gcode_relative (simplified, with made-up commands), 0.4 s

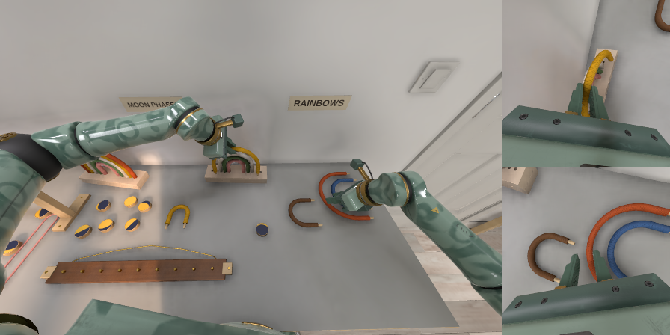R 507 -220 58, 38 33 -87, 65 -76 0, 26. L 566 139 185, 52 -26 -81, -85 -14 -50, 14. Base. Camera 160 12 553, 67 10 -74, 15 -99 0

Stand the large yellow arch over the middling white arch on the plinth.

T2 G91 G1 X8.6 Y4.7 Z-2.5 A0.6 B-0.4 C0.0 S0.0
